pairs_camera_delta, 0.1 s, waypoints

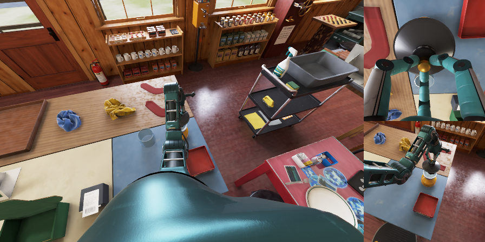R -25 -59 816, 0 58 82, -26 79 -56, 23, tips 0 -20 152, 17 10 152, -17 10 152. Camera 1710, 0 -58 -81

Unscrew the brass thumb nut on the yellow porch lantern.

position x=+0 y=-1 z=+0 rotation rx=-0.3 ry=+19.4 rz=+27.5 grip=+4 thumb thumb_x=+0 thumb_y=-2 thumb_z=-1 index index_x=+2 index_y=+1 index_z=-1 middle middle_x=-1 middle_y=+1 middle_z=-1
